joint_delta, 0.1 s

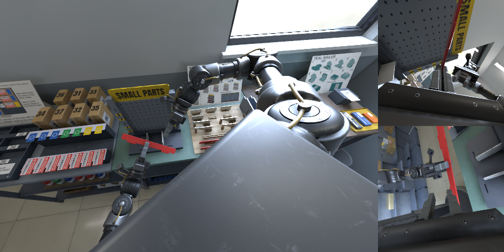R joints 68 57 -86 118 -45 12 103, 412 -173 271, -7 73 -68, 68 -46 -57, 28. L joints 10 10 -52 79 0 32 80, 463 -79 200, 51 -79 32, -51 2 86, 3. Torso joints 931. Base. Head -41 56. Camera 104 -47 795, 43 -37 -83, -65 -76 0

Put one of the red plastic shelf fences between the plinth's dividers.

R438568476429584632407500 L537460462411474620485497 B500500500
